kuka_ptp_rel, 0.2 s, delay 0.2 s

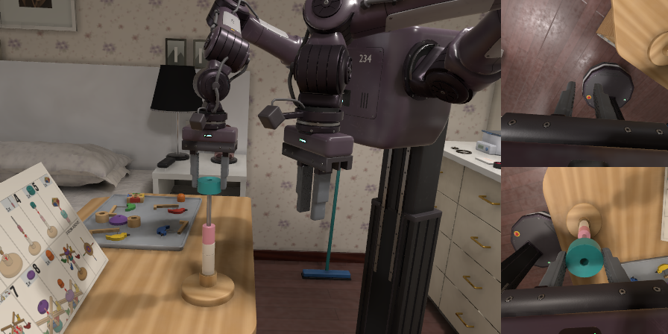R joints 115 11 -117 90 -67 24 112, 497 -24 265, 0 0 -100, 83 -56 0, 51. L joints 134 51 -133 110 -75 22 142, 457 281 308, 0 0 -100, 0 -100 0, 26. Torso joints 800. Base. Camera 824 745 520, -47 -85 -25, -88 48 4

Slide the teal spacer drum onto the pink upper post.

R: PTP_REL {A1 -0.54, A2 -0.08, A3 -0.20, A4 -0.15, A5 0.29, A6 -0.43, A7 -0.01}
R: GRIP(41.2)
L: PTP_REL {A1 -0.10, A2 -0.14, A3 0.00, A4 -0.18, A5 0.05, A6 0.05, A7 -0.05}
